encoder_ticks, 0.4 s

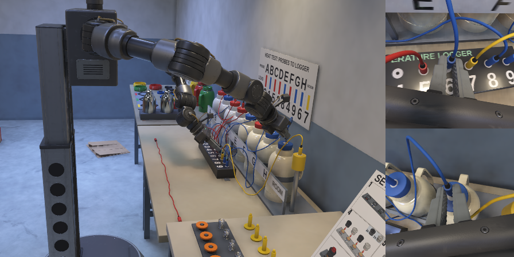R joints 85 51 -111 76 -16 0 95, 731 -383 1028, 69 32 -65, 41 -91 -1, 10. L joints 68 2 -126 79 -12 -54 127, 586 -29 841, 72 -23 -66, -31 -95 0, 10. Torso joints 857. Base. Camera 118 -1598 1460, 20 93 -31, 98 -20 5
3018,2627,784,2918,1867,2050,3123,10,2827,2072,618,2952,1909,1435,3496,10,857,0,0,2048

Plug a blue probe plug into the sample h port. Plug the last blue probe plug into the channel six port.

3001,2620,786,2904,1879,2053,3118,0,2815,2065,607,2928,1928,1446,3488,0,857,0,0,2048
